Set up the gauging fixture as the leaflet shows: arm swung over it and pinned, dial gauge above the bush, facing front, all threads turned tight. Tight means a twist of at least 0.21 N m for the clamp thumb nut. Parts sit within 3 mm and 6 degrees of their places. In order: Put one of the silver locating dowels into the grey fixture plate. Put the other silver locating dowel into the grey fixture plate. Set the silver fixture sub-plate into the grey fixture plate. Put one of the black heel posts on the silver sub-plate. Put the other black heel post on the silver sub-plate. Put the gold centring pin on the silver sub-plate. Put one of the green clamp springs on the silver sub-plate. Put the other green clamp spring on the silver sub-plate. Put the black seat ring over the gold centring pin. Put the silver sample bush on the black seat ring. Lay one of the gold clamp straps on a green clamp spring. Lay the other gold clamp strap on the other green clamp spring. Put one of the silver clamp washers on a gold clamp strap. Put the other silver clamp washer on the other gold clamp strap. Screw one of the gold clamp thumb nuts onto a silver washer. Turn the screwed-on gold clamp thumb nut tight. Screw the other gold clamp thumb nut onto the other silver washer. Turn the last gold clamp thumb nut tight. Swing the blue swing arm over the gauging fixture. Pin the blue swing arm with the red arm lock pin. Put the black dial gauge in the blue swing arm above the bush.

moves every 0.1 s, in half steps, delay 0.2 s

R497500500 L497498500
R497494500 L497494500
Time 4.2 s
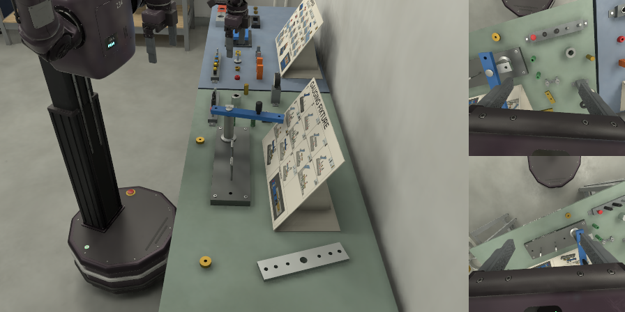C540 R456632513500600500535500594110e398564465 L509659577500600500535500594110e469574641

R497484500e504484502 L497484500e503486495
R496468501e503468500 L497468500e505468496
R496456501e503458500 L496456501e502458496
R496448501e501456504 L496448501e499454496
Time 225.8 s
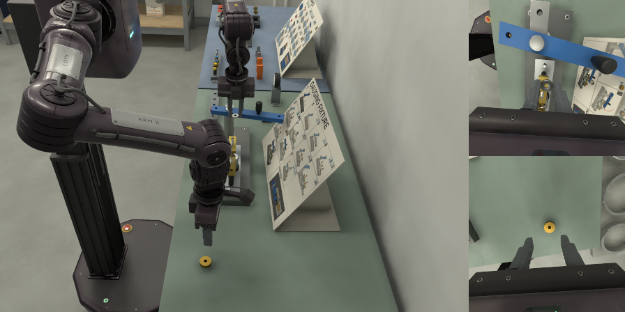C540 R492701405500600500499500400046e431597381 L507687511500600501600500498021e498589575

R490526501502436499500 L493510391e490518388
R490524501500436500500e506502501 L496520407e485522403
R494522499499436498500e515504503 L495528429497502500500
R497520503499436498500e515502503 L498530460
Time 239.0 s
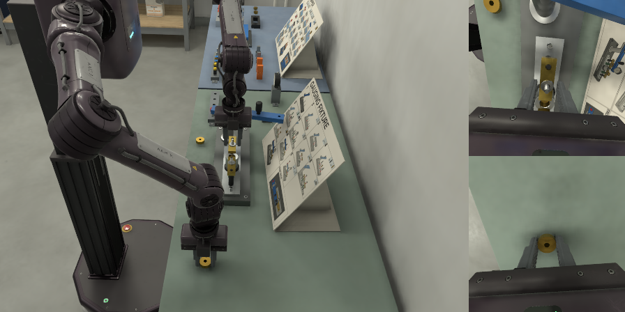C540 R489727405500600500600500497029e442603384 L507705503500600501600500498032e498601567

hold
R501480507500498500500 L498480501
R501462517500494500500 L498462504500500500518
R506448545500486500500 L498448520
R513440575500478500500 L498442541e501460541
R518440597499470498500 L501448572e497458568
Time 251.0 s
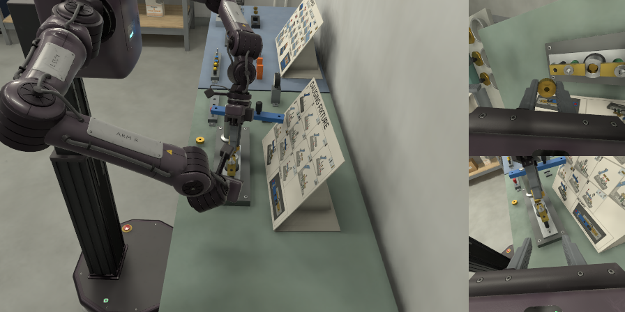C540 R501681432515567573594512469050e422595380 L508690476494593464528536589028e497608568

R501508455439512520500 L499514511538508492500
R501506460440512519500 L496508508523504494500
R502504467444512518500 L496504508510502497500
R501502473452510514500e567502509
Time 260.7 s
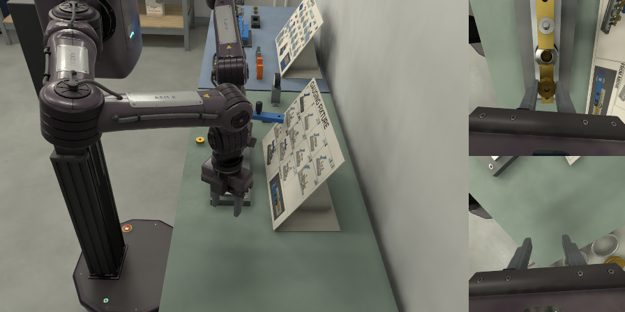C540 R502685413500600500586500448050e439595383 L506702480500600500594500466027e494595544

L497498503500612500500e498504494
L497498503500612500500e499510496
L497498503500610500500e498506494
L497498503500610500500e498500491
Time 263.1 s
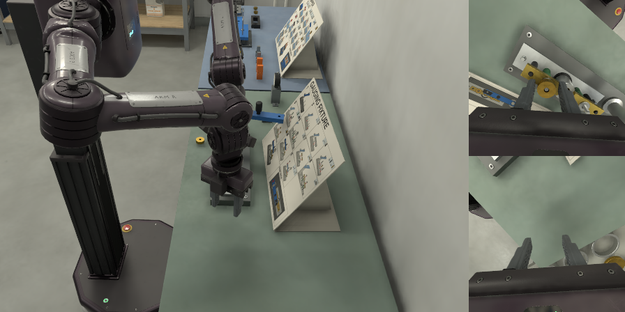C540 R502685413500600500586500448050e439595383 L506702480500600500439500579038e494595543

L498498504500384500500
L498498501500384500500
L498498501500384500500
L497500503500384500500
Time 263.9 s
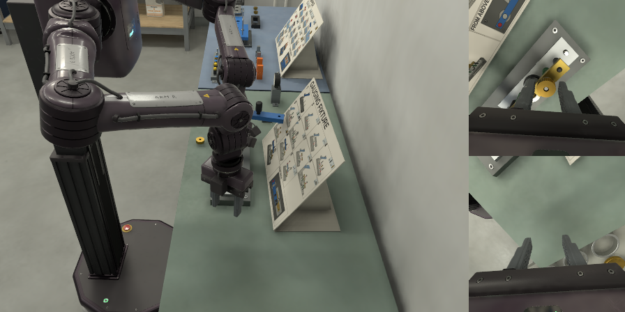C540 R502685413500600500586500448050e439595383 L506702480499600500435499424038e493610548

L500498503500384500500e499498498
L497498503500384500500e497504497
L497498503500384500500e499500496
L497500503500384500500e499500496
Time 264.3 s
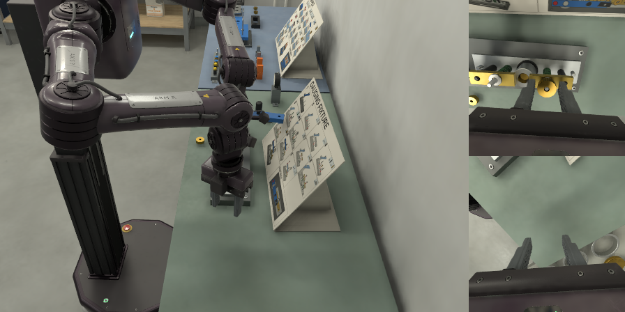C540 R502685413500600500586500448050e439596383 L506702480499600500518500402038e494610549

L497498503500384500500e499500493
L497498503500384500500e499498496
L497498503500384500500e499500496
L497498503500384500500e498504494
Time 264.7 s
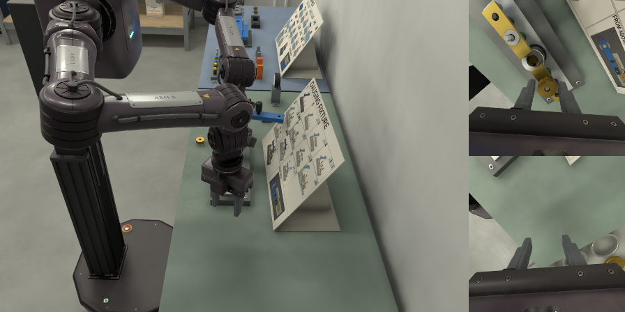C540 R502685414500600500586500448050e439596383 L506702480500600499588500452038e494610549

L497498503500384500500e498502491
L498498501500384500500e498500491
L498498501500384500500e498502491
L497498503500384500462
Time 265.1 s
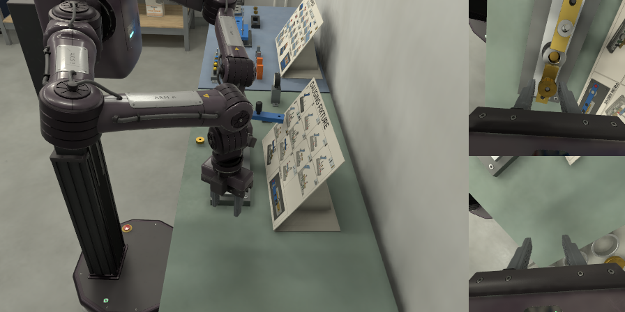C540 R502685413500600500586500448050e439596383 L506702480500600500593500537038e494610549

L497498503500384500500e493522498
L498500504500394500500
L498500504500438500500
L497500503500480500500
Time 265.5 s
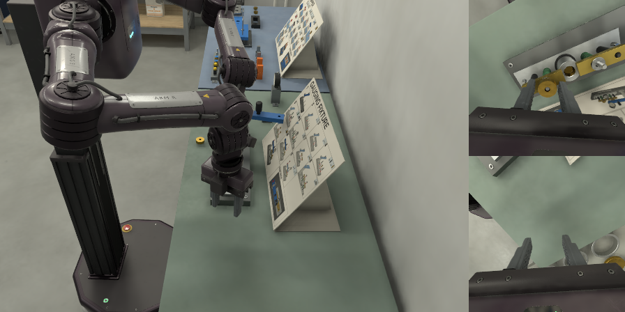C540 R502685413500600500586500448050e439596383 L506702480501600500531500595038e493614549

hold
hold
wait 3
L497498503500508500500e502488496
L497498503500548500500e507466489
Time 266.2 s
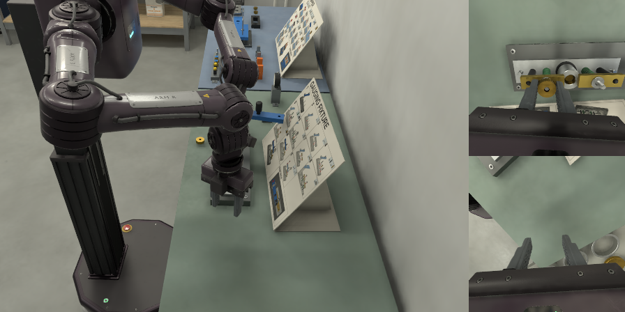C540 R502685414500600500586500448050e439596383 L506702480500600500514500599029e492615549

L497498503500592500500
L497498503500612500500
L497498503500614500500e503468487
L497498503500614500500
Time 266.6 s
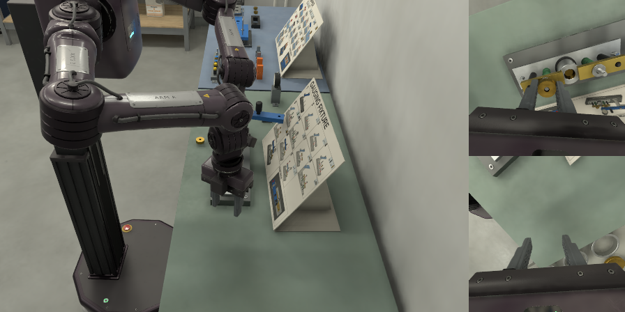C540 R502685413500600500586500448050e439596383 L506702480500600500557500582029e494608548

L497498503500614500500
L497498503500614500500
L497498503500616500500
L497498503500616500500
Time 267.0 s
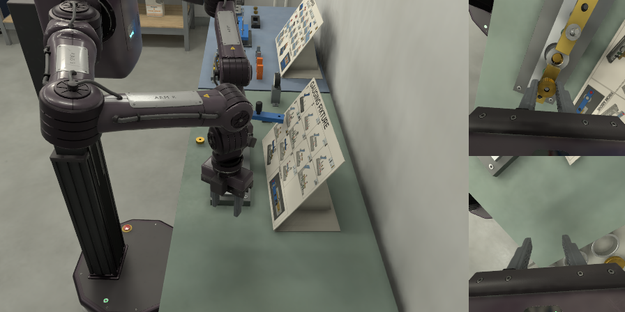C540 R502685413500600500586500448050e439596383 L506702480500600500600500509029e494601546

L497498503500614500500
L497498503500614500500
L497498503500614500500e497488487
L497498503500614500500e498502494
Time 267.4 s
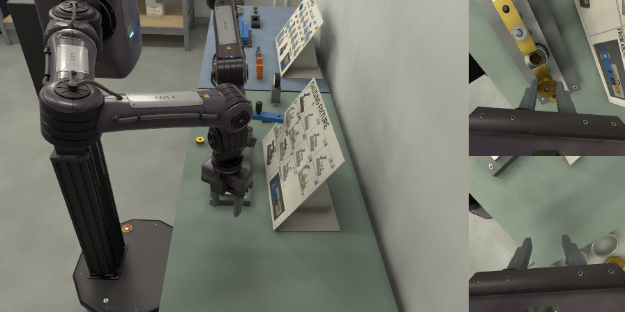C540 R502685413500600500586500448050e439596383 L506702480500600500571500429028e494594543

L497498503500614500500e499504493
L497498503500614500500e499504493
L497498503500614500500e499504493
L497498503500616500500e498502494
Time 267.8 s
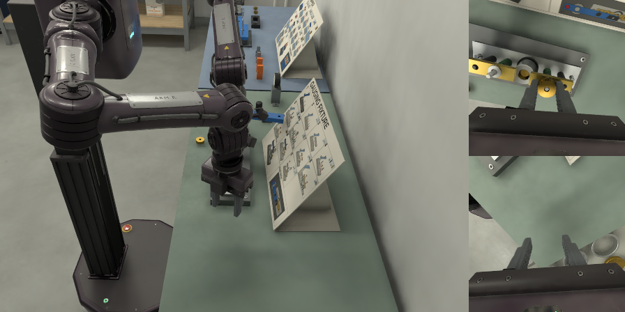C540 R502685413500600500586500448050e439596383 L506702480500600500491500400028e494594543

L497498503500616500500e498502494
L497498503500614500500e499504493
L497498503500614500500e499506496
L497498503500614500500e499504493
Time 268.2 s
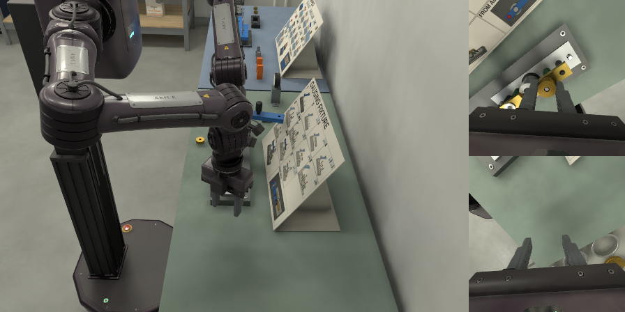C540 R502685413500600500586500448050e439596383 L506702480500600500418500443028e494594543

L497498503500616500500e496498493
L497498503500616500500e498498491
L497498503500614500500e499506496
L497498503500614500500e499500493
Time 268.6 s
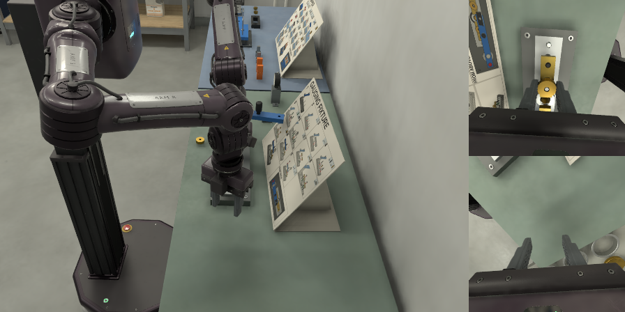C540 R502685413500600500586500448050e439596383 L506702480500600500404500527028e494594542

L497498503500606500510e498492488
L497498503500566500500
L497498503500524500500
hold
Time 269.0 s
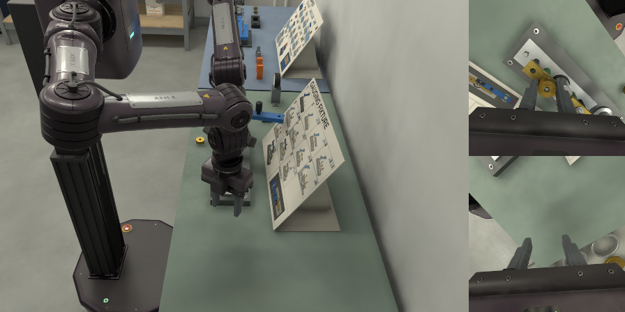C540 R502685414500600500586500448050e439596383 L506702480500600500452500588028e494592542

hold
hold
L498500504500490500500
L497500503500450500500
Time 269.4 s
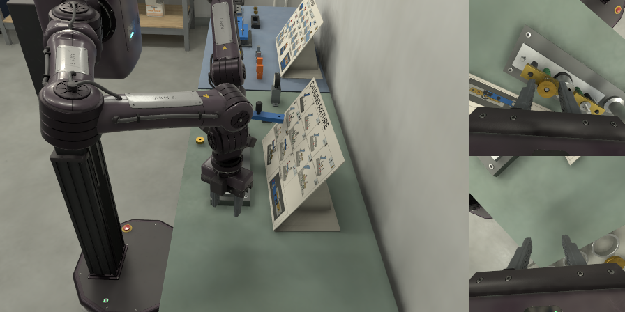C540 R502685413500600500586500448050e439596383 L506702480500600500456500590038e493592542

L497498503500408500500
L500498503500388500500
L500498503500384500500
L497498503500384500500
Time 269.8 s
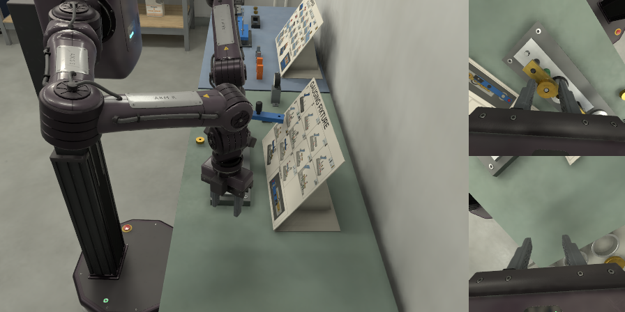C540 R502685413500600500586500448050e439596383 L506702480500600501420499560038e494598544

L497498503502384499500
L497500503502384499500
L497500503499384498500
L498498501499384498500
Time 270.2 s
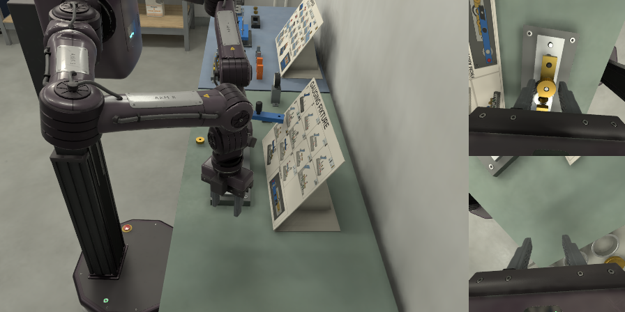C540 R502685414500600500586500448050e439596383 L506702480499600501403500475038e494606547

L497498503500384500500e496518498
L498500504500384500500e498504494
L498498501500384500500e498502494
L498498501500384500500e498502494
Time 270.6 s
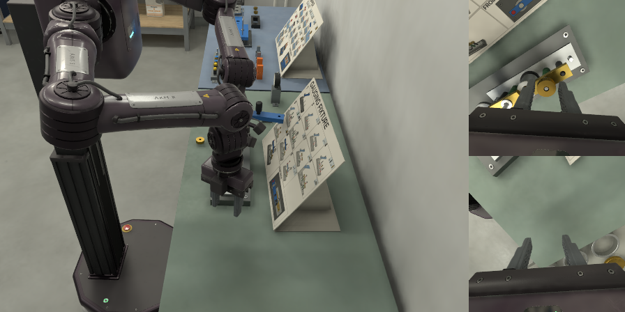C540 R502685414500600500586500448050e439596383 L506702480499600500458500409038e494610549

L497498503500384500500e499500496
L498498504500384500500e499502496
L498498504500384500500e499500496
L497498503500384500500e499500496
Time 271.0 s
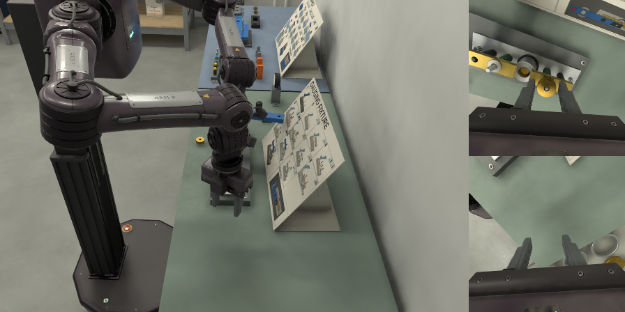C540 R502685413500600500586500448050e439596383 L506702480500600500544500410038e494610549

L496498501500384500500e499498493
L498498501500384500500e498502491
L498498501500384500500e498502494
L497500503500384500500e498500494
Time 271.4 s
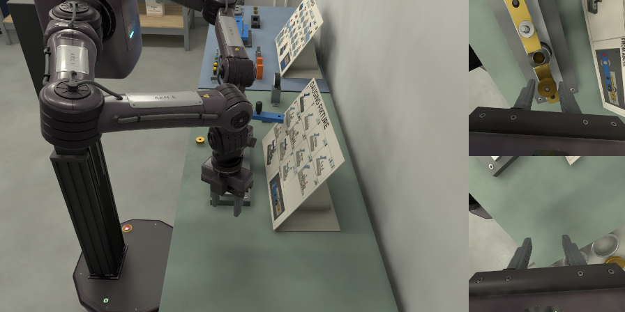C540 R502685414500600500586500448050e439596383 L506702480500600499597500477038e494610549

L497498503500384500500e498502494
L497498503500384500500e498504494
L497500503500384500462
L497498503500384500500
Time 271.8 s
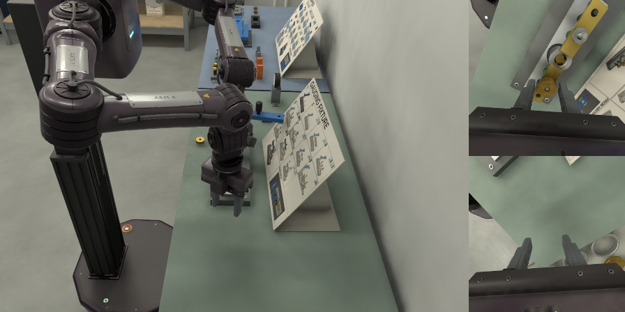C540 R502685413500600500586500448050e439596383 L506702480501600500579500561038e493611549

L498498504500392500500e492522499
L498500504500434500500
L497500503500478500500
hold
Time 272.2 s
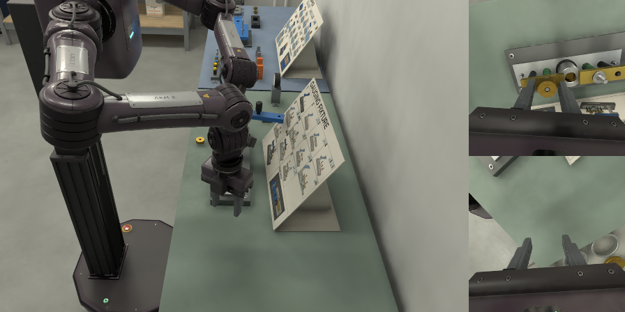C540 R502685413500600500586500448050e439595383 L506702480501600500510500599033e492615549

hold
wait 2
L497500503500550500500
L497500503500598500500
L496500501500614500500e506468492
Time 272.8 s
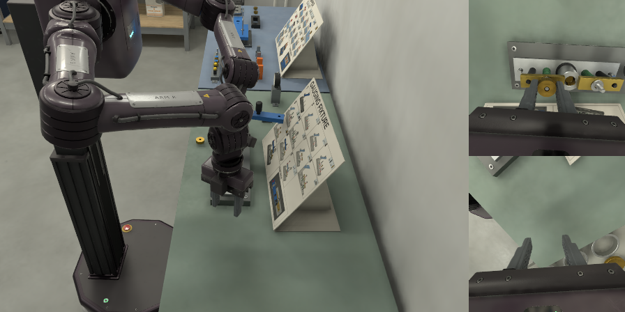C540 R502685414500600500586500448050e439595383 L506702480500600500511500599029e492615549

L496500501500616500500
L496500501500616500500
L496500501500616500500
L497500503500616500500e501466486
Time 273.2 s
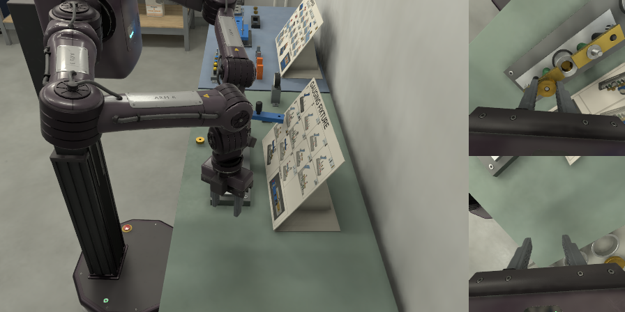C540 R502685414500600500586500448050e439596383 L506702480501600500583500556029e494608548

L497500503500616500500
L497500503500616500500
L497500503500616500500
L495500504500616500500e496464480
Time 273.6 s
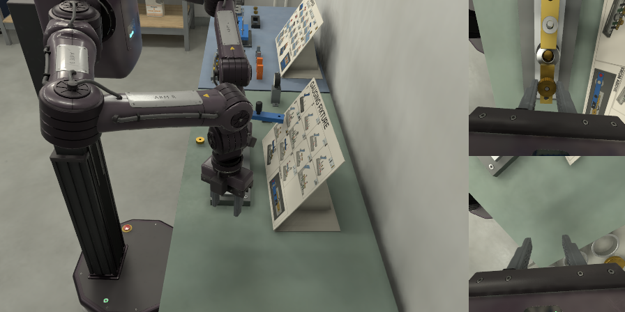C540 R502685413500600500586500448050e439596383 L506702480500600500596500471029e494601546

L495500504500616500500
L495500504500616500500e497484484
L497500503500616500500e498502491
L497500503500616500500e496504493
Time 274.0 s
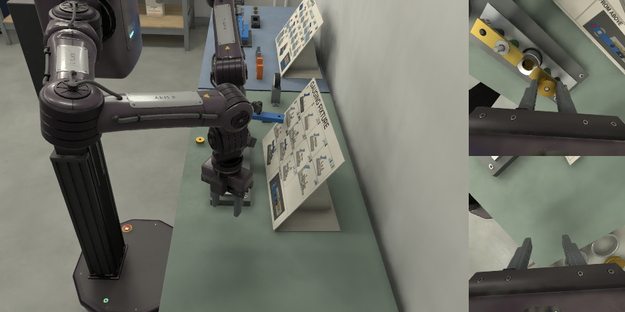C540 R502685413500600500586500448050e439596383 L506702480500600500538500407029e494594543

L497500503500616500500e496504493
L497500503500616500500e499508493
L497500503500614500500e496506495
L497500503500614500500e496506495
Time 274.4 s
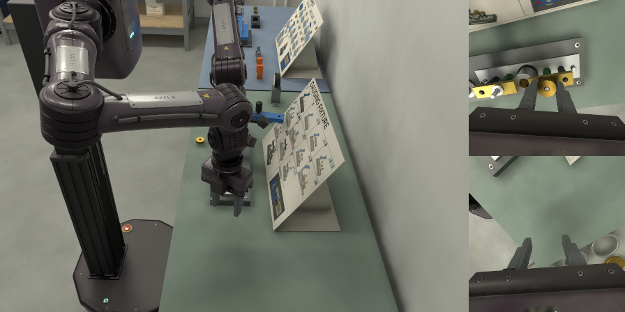C540 R502685414500600500586500448050e439596383 L506703480500600500452500412029e494594543

L497500503500616500500e499506493
L497500503500616500500e498504494
L497500503500616500500e498504494
L497500503500616500500e497506497
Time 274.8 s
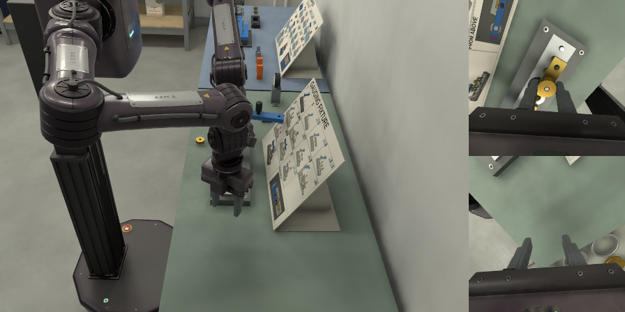C540 R502685414500600500586500448050e439596383 L506703480500600501402500481029e494594542

L497500503500616500500e499504493
L497500503500616500500e495494491
L497500503500608500510
L497500503500568500509
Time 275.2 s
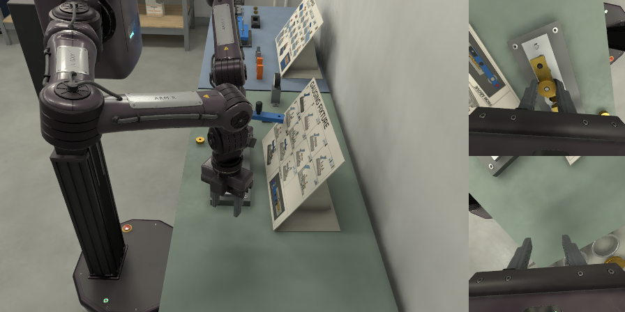C540 R502685414500600500586500448050e439595383 L506703480500600501423500564029e494593542

hold
hold
L500498503500492500500
L500496503500450500500
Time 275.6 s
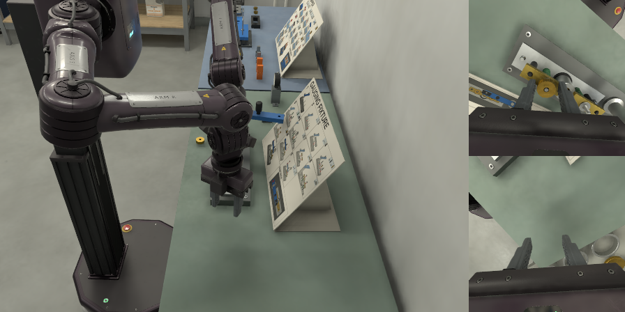C540 R502685413500600500586500448050e439595383 L506703480500600501455500589039e493591541

L497496503500406500500
L497498503500388500500
L498500504499384498500
L497500503499384498500
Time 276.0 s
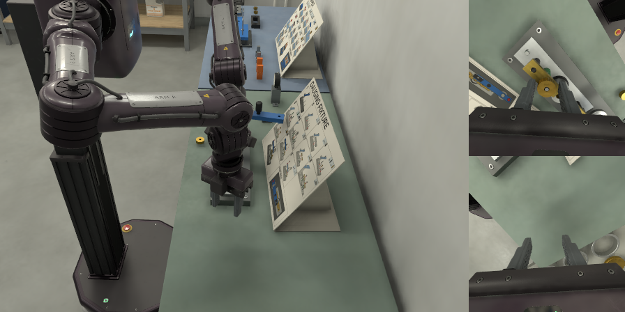C540 R502685413500600500586500448050e439595383 L506703480500600501419499559038e494596543

L497498503500384500500
L498498501500384500500
L497500503500384500500
L497500503500384500500
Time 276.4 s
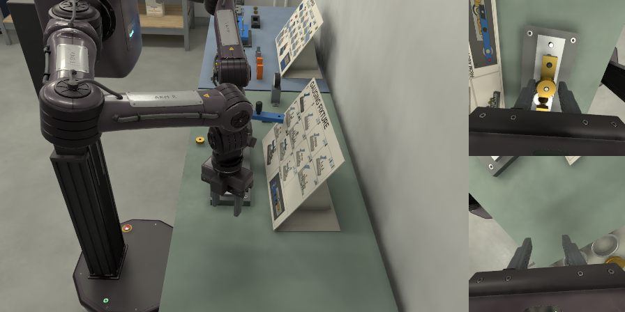C540 R502685414500600500586500448050e439595383 L506703480500600500403500474038e494605547

L497498503500384500500
L498498501500384500500e497514497
L498498501500384500500e499500493
L497498500500384500500e498502494
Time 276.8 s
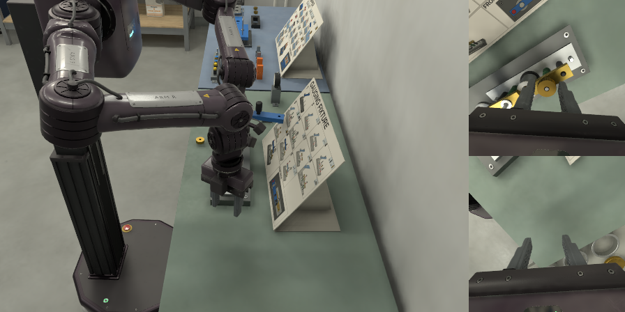C540 R502685413500600500586500448050e439596383 L506703480499600500459500409038e493611549

L497498503500384500500e499500493
L497500503500384500500e499500496
L497498503500384500500e499500493
L497498503500384500500e498504494
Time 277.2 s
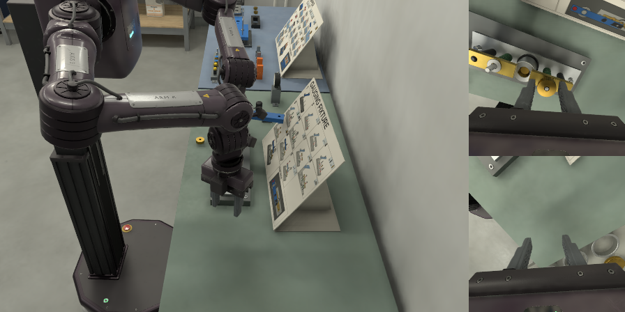C540 R502685413500600500586500448050e439596383 L506703480500600500544500410038e494611549

L498498504500384500500e499502496
L498498504500384500500e499500496
L498498501500384500500e498500491
L497498500500384500500e496502493
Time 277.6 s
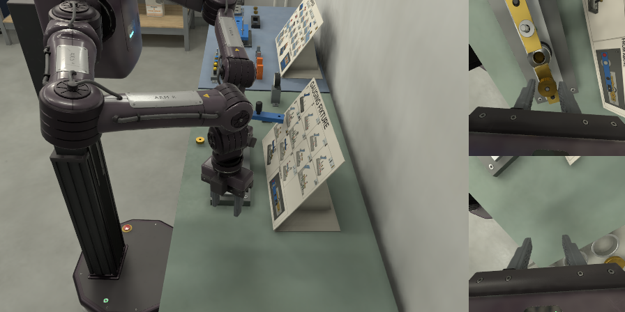C540 R502685413500600500586500448050e439596383 L506703480500600499597500478038e494611549

L497500503500384500500e498500491
L497498503500384500500e498500494
L497498503500384500462e498502494
L498498504500384500500
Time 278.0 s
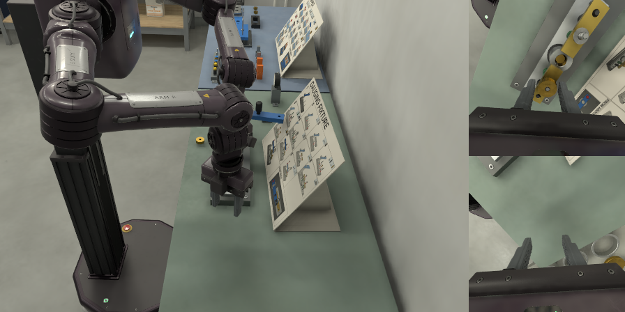C540 R502685413500600500586500448050e439596383 L506703480501600500579499562038e493611549

L498498504500392500500
L498500504500432500500
hold
hold
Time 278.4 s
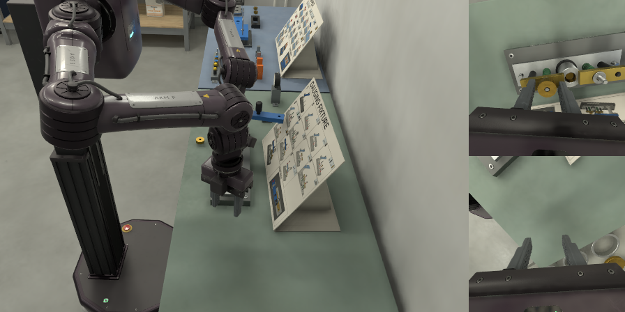C540 R502685413500600500586500448050e439596383 L506703480500600500509499600029e492615549

hold
hold
hold
L497500503500550500500
L497500503500598500500e505474493
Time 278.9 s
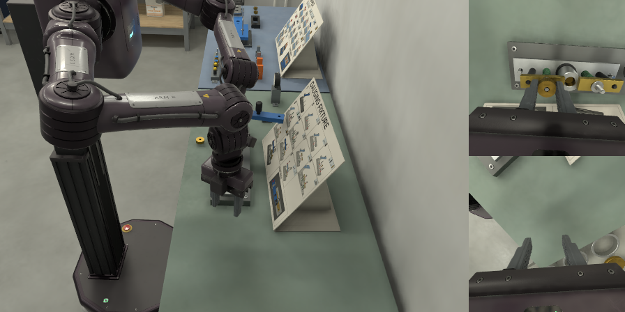C540 R502685413500600500586500448050e439596383 L506703480500600500505499600028e492615549

L497500503500616500500
L497500503500616500500
L497500503500616500500e504464489
L497500503500616500500
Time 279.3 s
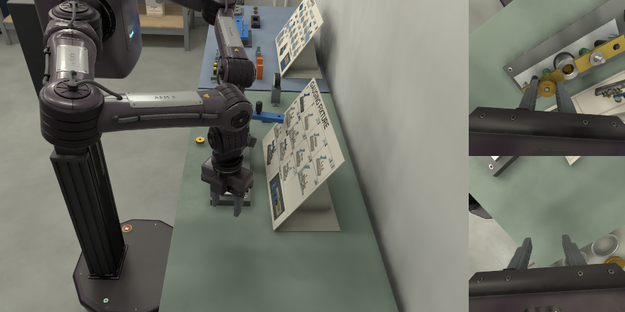C540 R502685414500600500586500448050e439596383 L506703480501600500576500565028e494609548

L497500503500616500500
L497500503500616500500
L497500503500616500500e498464478
L497500503500616500500
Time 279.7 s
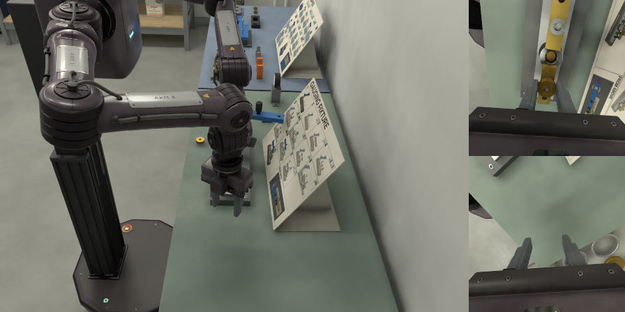C540 R502685413500600500586500448050e439596383 L506703480500600500598500483028e495601546

L496500501500616500500
L496500501500618500500e495482481
L496500501500618500500e497500490
L497500503500616500500e499508493
